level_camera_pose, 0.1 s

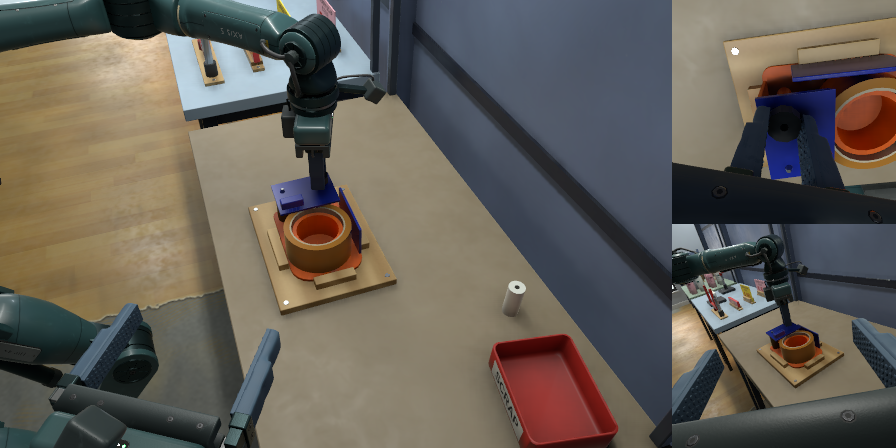R -121 360 251, 24 7 97, 97 -1 -24, 110. L -43 526 653, 0 100 0, -4 0 -100, 25. Base. Camera 617, -2 69 72, 100 3 0
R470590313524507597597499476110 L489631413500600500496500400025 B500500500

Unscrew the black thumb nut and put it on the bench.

L490631413500600499542499409000
